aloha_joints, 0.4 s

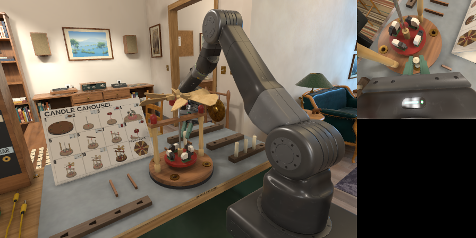R joints 7 53 69 33 87 -138, 549 6 979, -34 58 -74, 86 50 0, 15. Torso joints 531. Base. Camera -129 443 1319, 82 -49 -31, -53 -85 -4
[0.120, 0.927, 1.208, 0.568, 1.516, -2.404, 0.13, 0.531, 0.000, 0.000, 0.000]

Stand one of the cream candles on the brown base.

[0.122, 0.949, 1.209, 0.568, 1.498, -2.417, 0.00, 0.531, 0.000, 0.000, 0.000]
